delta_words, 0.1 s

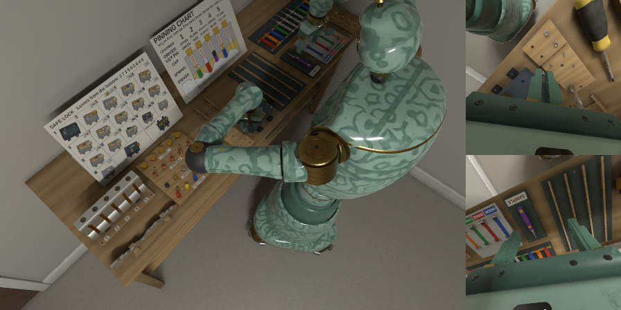R 338 903 960, 0 100 0, -75 0 -66, 83. L 85 1021 628, 0 100 0, -99 0 11, 7. Base. Camera 1950, 4 89 45, 100 -4 0

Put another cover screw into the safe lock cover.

R right 0 L left 5 up 9 away 19 ccw 25 close 3 B500500500
